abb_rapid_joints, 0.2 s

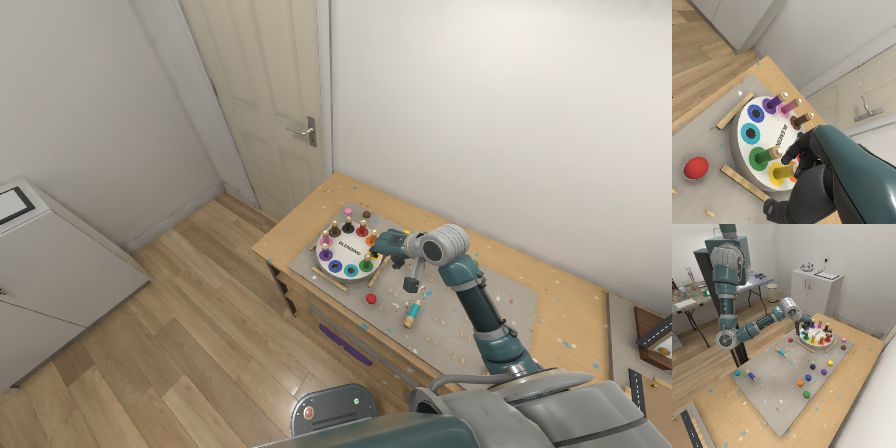R joints -7 32 5 126 46 -79 -30, 422 -219 141, 12 -13 -98, 71 70 0, 29, tips 15 16 125, 15 77 125, 6 44 73, -10 41 63, -21 39 58. Torso joints 860. Base. Camera 127 -18 715, 62 -12 -78, -19 -98 0
MoveAbsJ [-6.8,32.1,4.6,125.9,45.5,-78.5,-30.2], vmax, fine, tool0;
g_MoveTo 29.2;
Set_thumb [15.4,16.2,124.8];
Set_index [15.5,77.1,125.1];
Set_middle [6.4,43.6,73.5];
Set_ring [-10.3,41.1,63.3];
Set_little [-21.4,39.1,57.9];
Set_torso [859.9];
Set_base [0.0,0.0,0.0];

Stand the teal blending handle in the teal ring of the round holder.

MoveAbsJ [-9.5,34.2,12.1,116.8,62.6,-81.7,-34.7], vmax, fine, tool0;
g_MoveTo 29.1;
Set_thumb [15.2,16.7,124.8];
Set_index [15.4,77.2,125.0];
Set_middle [6.4,43.6,73.7];
Set_ring [-10.3,41.1,65.3];
Set_little [-20.8,39.4,59.2];
